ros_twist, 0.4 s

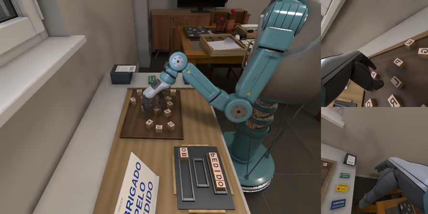R 477 74 448, 0 0 -100, 100 0 0, 96, tips 15 -12 123, 21 106 124, 4 106 125. L 414 464 84, 0 0 -100, -50 -87 0, 25, tips 15 -19 124, 15 -75 125, 6 -44 74. Base. Camera 83 921 555, 42 -65 -64, -84 -54 -1

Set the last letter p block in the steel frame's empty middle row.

right_twist: {linear: {x: 0.000, y: 0.000, z: 0.000}, angular: {x: 0.00, y: 0.00, z: 0.00}}
right_gripper: {position: 0.096}
right_thumb: {thumb_x: 0.000, thumb_y: 0.000, thumb_z: 0.000}
right_index: {index_x: 0.000, index_y: 0.000, index_z: 0.000}
right_middle: {middle_x: 0.000, middle_y: 0.000, middle_z: 0.000}
left_twist: {linear: {x: 0.146, y: -0.063, z: -0.040}, angular: {x: -0.01, y: 0.00, z: 0.27}}
left_gripper: {position: 0.025}
left_thumb: {thumb_x: 0.000, thumb_y: 0.000, thumb_z: 0.000}
left_index: {index_x: 0.000, index_y: 0.000, index_z: 0.000}
left_middle: {middle_x: 0.000, middle_y: 0.000, middle_z: 0.000}
cmd_vel: {linear: {x: 0.000, y: 0.000}, angular: {z: 0.000}}
